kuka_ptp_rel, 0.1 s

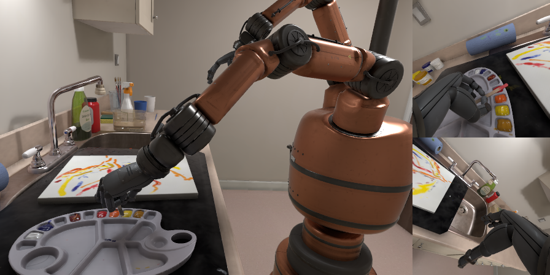R joints -46 36 -9 104 -61 37 83, 471 89 279, 0 0 -100, 100 0 0, 81, tips 13 -10 103, 18 89 104, 3 90 105, -11 90 102. L joints 34 67 -43 52 -91 -36 130, 543 632 62, 31 -28 -91, -67 -74 0, 0, tips 15 -29 90, 16 -44 92, 6 -37 56, -8 -35 50. Torso joints 264. Camera 259 1031 334, 26 -93 -26, -96 -28 6

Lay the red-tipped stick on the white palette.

R: PTP_REL {A1 0.06, A2 -0.03, A3 -0.01, A4 0.03, A5 0.00, A6 -0.06, A7 -0.04}
L: PTP_REL {A1 1.72, A2 1.95, A3 -0.14, A4 -3.14, A5 -0.18, A6 -0.39, A7 0.98}
